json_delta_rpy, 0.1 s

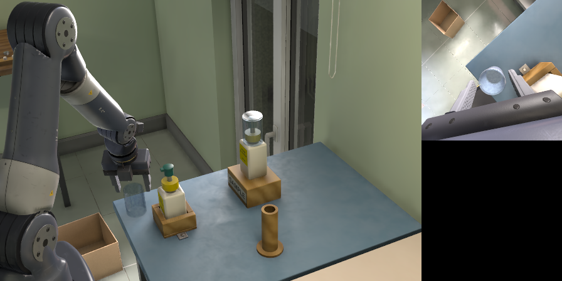R 357 303 81, 13 26 -96, 89 -46 -1, 67. Base. Camera 65 -857 902, 35 79 -51, 90 -44 -6

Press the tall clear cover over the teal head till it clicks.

{"arm": {"position": {"x": 0.2, "y": 0.5, "z": -11.2}, "grip": 0.60}}
